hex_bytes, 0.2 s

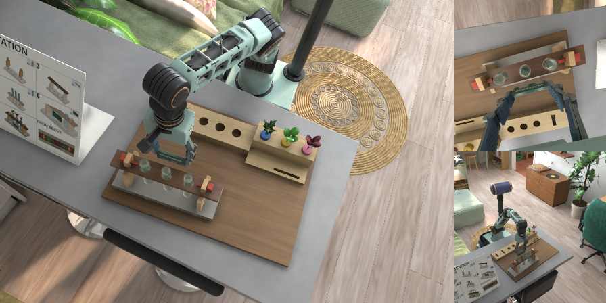R -58 805 386, -1 100 0, -95 -1 31, 79. Base. Camera 974, 9 89 44, 99 -10 0

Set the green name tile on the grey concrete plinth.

7FF7FF80B8008008007E7800800800
